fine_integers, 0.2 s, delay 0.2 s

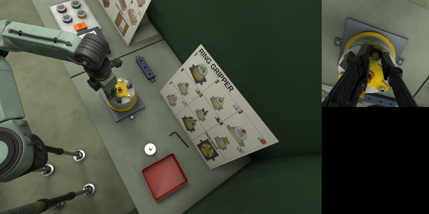R 536 130 131, 0 0 -100, -43 90 0, 19. Base. Camera 537 -190 760, 24 27 -93, 90 -42 11
53636,13017,13116,-6919,30637,-42,1883,0,0,0

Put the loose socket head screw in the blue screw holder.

53612,13017,13120,-6912,30640,-31,0,-13,11,0
